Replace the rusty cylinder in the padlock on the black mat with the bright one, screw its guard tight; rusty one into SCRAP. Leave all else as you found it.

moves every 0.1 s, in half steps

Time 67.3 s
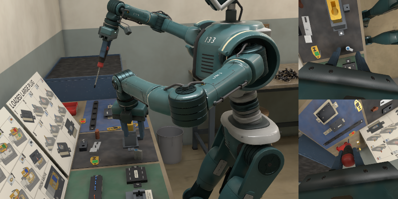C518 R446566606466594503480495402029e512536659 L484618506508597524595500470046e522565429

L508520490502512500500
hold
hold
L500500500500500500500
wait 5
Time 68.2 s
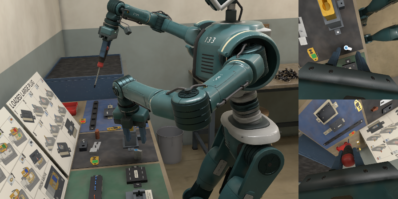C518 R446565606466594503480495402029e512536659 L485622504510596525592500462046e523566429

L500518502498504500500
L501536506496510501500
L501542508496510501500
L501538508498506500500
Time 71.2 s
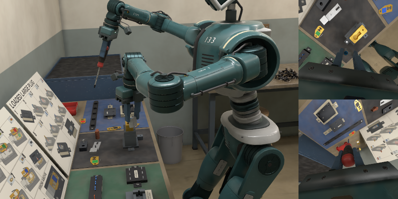C518 R446565606466594503480495402029e512536659 L481609522490599510576501565029e508561445

L490494530499438504500e478488535
L491494528501436506500
L491494528503436506500
L491494528503436507500
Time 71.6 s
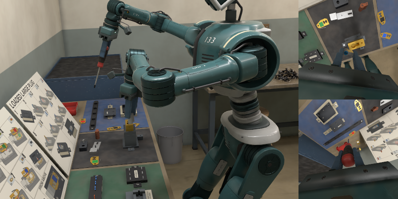C518 R446566606466594503480495402029e512536659 L479608528484599505544502590029e504559452

L491494530503438507500
L493494528503444507500
L494496523503452507500
L496510513501468504500
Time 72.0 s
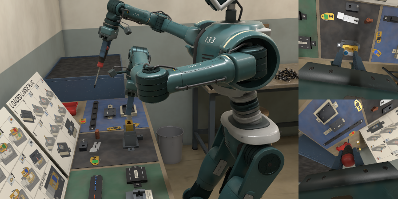C518 R446565606466594503480495402029e512536659 L477606534477597500502501600029e501559460

L497522507500484502500
L498518502
hold
hold
hold
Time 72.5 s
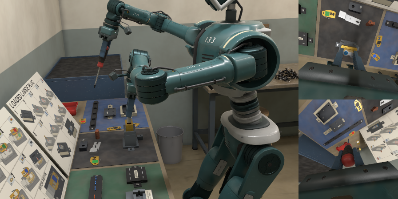C518 R446565606466594503480495402029e512536659 L477609535476597498491500600029e500561462

L502502500
L502504498500498500500
L502506498
L500504500
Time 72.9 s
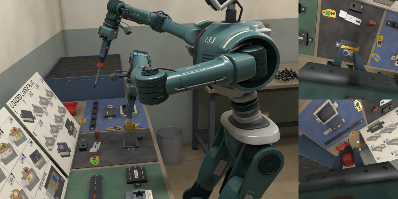C518 R446565606466594503480495402029e512536659 L477610535476597497490500600029e501561462

L500504500
L500504500
L500504500
L502504500
L502506500
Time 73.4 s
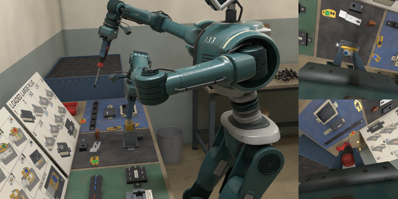C518 R446565606466594503480495402029e512536659 L477611535475597497490500600029e501562462

L502512500
L502516502
L502510502
L502508500
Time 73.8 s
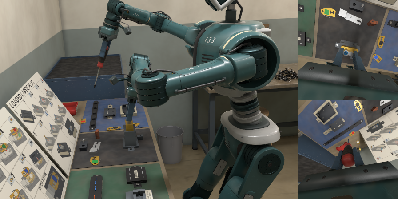C518 R446565606466594503480495402029e512536659 L477613535475597497490500600029e501563462

L502510500
L502512500
L500512502
L500508502
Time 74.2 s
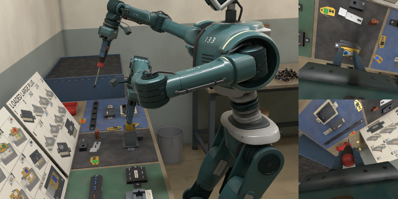C518 R446565606466594503480495402029e512536659 L477615535475597497490500600029e501564462

hold
hold
L502502500502500500513
hold
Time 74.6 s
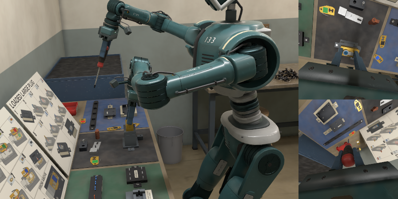C518 R446565606466594503480495402029e512536659 L477616535476597498490500600039e501564462

hold
L498500500
hold
hold
hold
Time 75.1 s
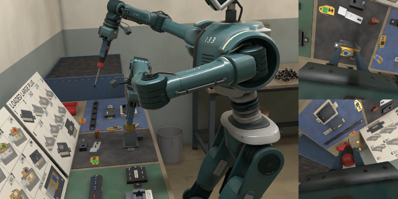C518 R446565606466594503480495402029e512536659 L477616535476597498490500600042e501565462

L500476500500500500504
L494456499498500500538
L461458497499500506500
L423476492498500513500
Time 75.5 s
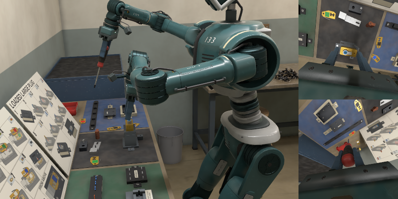C518 R446565606466594503480495402029e512536659 L474610535474597497490500600061e500561462

L398494491499500516500
L395510492499500518500
L398532491499500518500
L409552491499500516500
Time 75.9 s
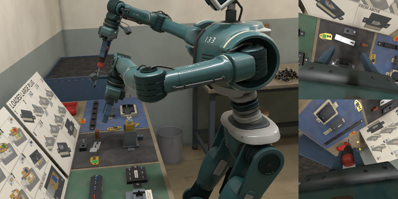C518 R446565606466594503480495402029e512536659 L454610533464593497490500600080e500561464

L427566493498500513500
L444570494500500510500
L463558497500502508500
L477542498
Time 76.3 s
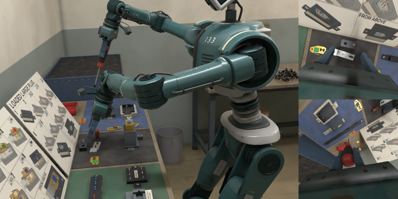C518 R446565606466594503480495402029e512536659 L439625532456590496491500600080e500567468

L487522498500500502500
hold
hold
hold
hold
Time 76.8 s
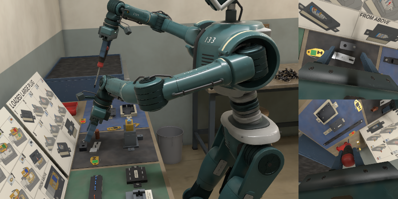C518 R446565606466594503480495402029e512536659 L438627532455589496491500600080e500569469

hold
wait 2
L494516499
L485530499500500502500
L483538497
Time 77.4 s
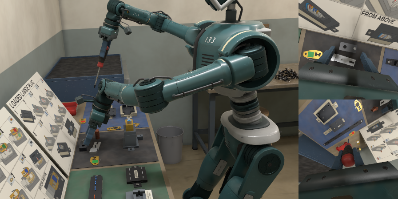C518 R446565606466594503480495402029e512536659 L436632531455589496491500600080e500570470

L483534497
L485530499
L487522498
L494512499
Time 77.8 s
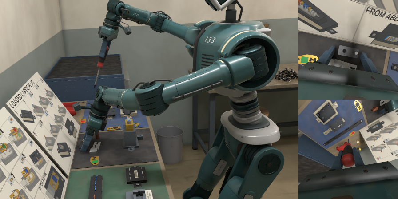C518 R446565606466594503480495402029e512536659 L433637531455589496491500600080e500573472

L498504500
hold
L500500500500498500460
L500500500500498500460
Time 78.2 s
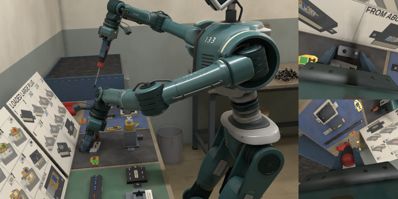C518 R446565606466594503480495402029e512536659 L433638531455589496490500600070e500574473

L500500500500500500460
L500500498500500500460
L500500498500500500490
L500500500500500500490
L500500500500500500490
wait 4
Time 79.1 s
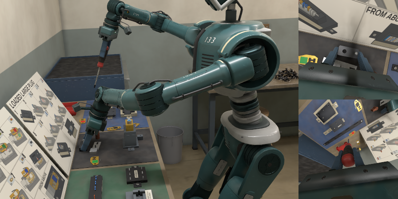C518 R446565606466594503480495402029e512536659 L433638531455589496490500600060e500574473

L502476502
L509448502
L517418503
L527402505
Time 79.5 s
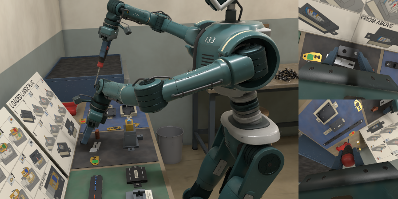C518 R446565606466594503480495402029e512536659 L435628531454589496490500600060e500569470

L542400504
L560410507e499452474
L583440511e503466473
L602466513
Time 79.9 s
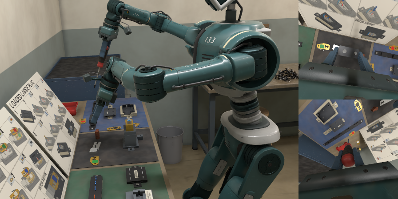C518 R446565606466594503480495402029e512536659 L447610533454589496490499599060e500560465

L610486514498500500500
L612492513
L602498513
L588502512
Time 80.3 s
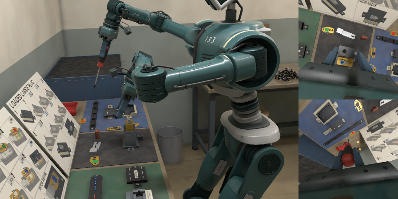C518 R446565606466594503480495402029e512536659 L470608536454588496490500600060e500560463

L554514508
L525524503
L508520500
hold
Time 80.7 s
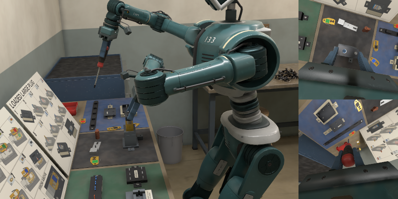C518 R446565606466594503480495402029e512536659 L477611536454589495490500599060e500563464

hold
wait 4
L500500500
L498502500
L498504500
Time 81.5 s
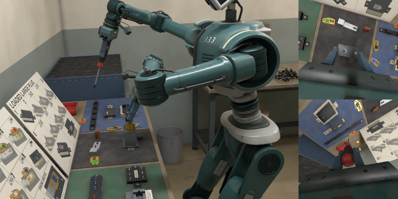C518 R446565606466594503480495402029e512536659 L477611536454589496490500599060e500563463

L500506500
L500506500
L500506500
hold
L500500500
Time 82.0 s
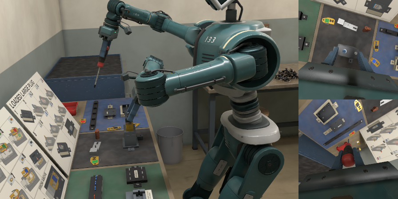C518 R446565606466594503480495402029e512536659 L477612537454589496490500599060e500563463

hold
hold
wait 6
L502498500
L502496500
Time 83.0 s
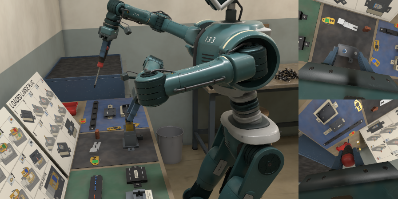C518 R446565606466594503480495402029e512536659 L477612537454589496490500600060e500563463

L502496498
L502500498
L500504500
L500508502
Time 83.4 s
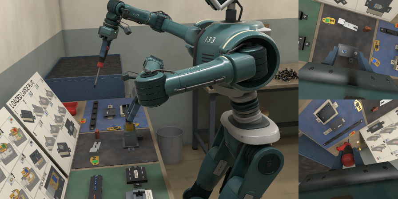C518 R446565606466594503480495402029e512536659 L477612536454589496490500599060e500563463

hold
L500504500
hold
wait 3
L502500498
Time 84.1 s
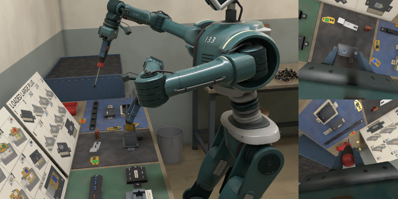C518 R446565606466594503480495402029e512536659 L478613536454589496490500599060e500564463

L501502496
L500506498
L500508500
L500508500
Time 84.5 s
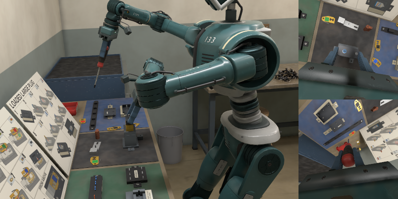C518 R446565606466594503480495402029e512536659 L478614536454589496490500600060e501564463

L500506500
hold
hold
L500500500
hold
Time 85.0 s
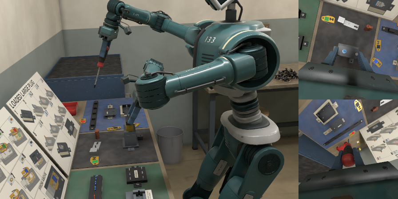C518 R446565606466594503480495402029e512536659 L478615536454589496490500600060e501565463

L500500500500500500516
hold
hold
hold
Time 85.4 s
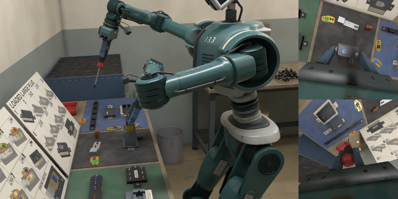C518 R446565606466594503480495402029e512536659 L478615536454589496490500599076e501565463

hold
hold
L510480500
L520460500500504500500
L515460495504522501500
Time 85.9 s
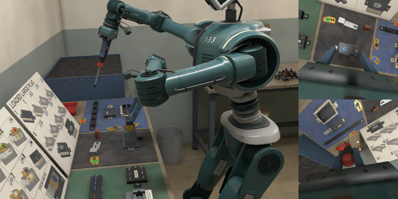C518 R446565606466594503480495402029e512536659 L480610536454589497493499600076e500563463

L506470489508540500500
L501478482512552498500
R501498496500498500500 L498484480514558499500
R512498477503488495500 L496488480515562503500
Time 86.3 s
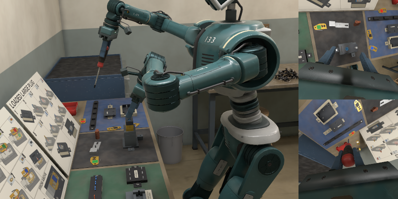C518 R446565606466594502480495402029e512536659 L480606533457588519526492596076e507561447

R525498450504476491500 L496490480513562506500
R538498423506464487500 L498494480514560510500e558500428
R547498406507454482500 L498496480517560513500e561502433
R552498397510448480500 L498500478519558517500e562506441
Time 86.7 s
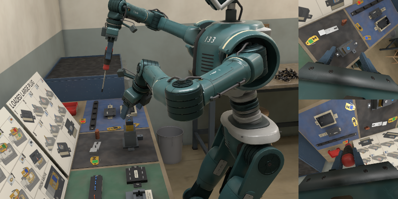C518 R455565588477597499510501400029e506533652 L480604528468581549570486570076e519561431

R553498394510448480500 L498504478520558519500
R554496396508448480500 L498508478521556523500
R556498396508448480500 L498508478521554525500
R554498396508448480500e459478414 L498510478521550525500
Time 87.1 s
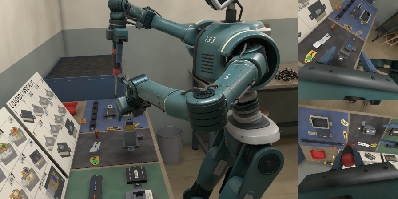C518 R467565565492600500547504412029e496529637 L479606523480568571593491535076e531565422

R550500397507450482500 L498512480521544525500
R539510403506464487500 L499510486518534519500
R529522409502478491500 L500506492513524514500
R515524430 L501502496506512509500
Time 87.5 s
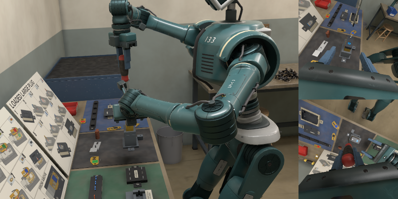C518 R475568545501600503567502426029e489527618 L479608520490557581599500513076e536571421

R507520454500498500500 L502500500501504504500
R504512479
R501504494
hold
hold
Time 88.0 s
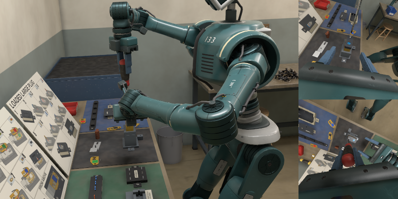C518 R475570541500600503567502426029e487528612 L479608520490557581599501512076e537572421

hold
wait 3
R500508502
R502516502498500498500
R502520502
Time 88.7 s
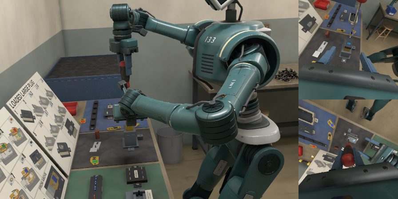C518 R475571541501600503567502426029e487529613 L480608520490557581599501512076e537572421

R500520500498508500500
R500514500500548500500
R500508500502592500500e507482503
R500504502502614498500
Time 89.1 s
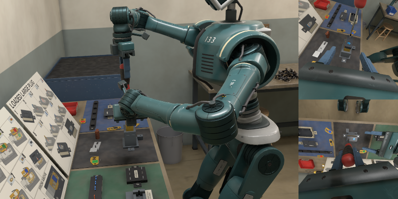C518 R475574541501600501528501404029e487528614 L480608520490557581599501512076e537572421

R500504502502616498500
R502504502502618498500
R502504500504618497500
R502504500504618497500e510476500
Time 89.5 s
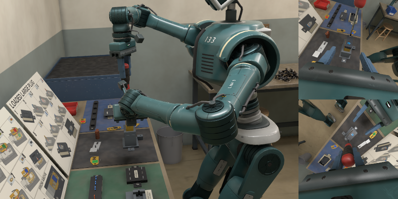C518 R475574541502600500445501417029e489524615 L480608521490557581599501512076e537572421

R502504500502618498500
R502504502502618498500
R502504500502616498500
R502504500502616498500e512472500
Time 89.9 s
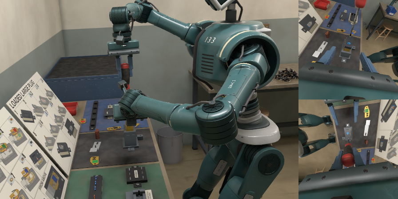C518 R475574541502600498402501478029e491519616 L480608521490557581599501512076e537572421

R504504499502616498500
R504504499502618498500
R502506498502618498500
R502506498502616498500e517470491
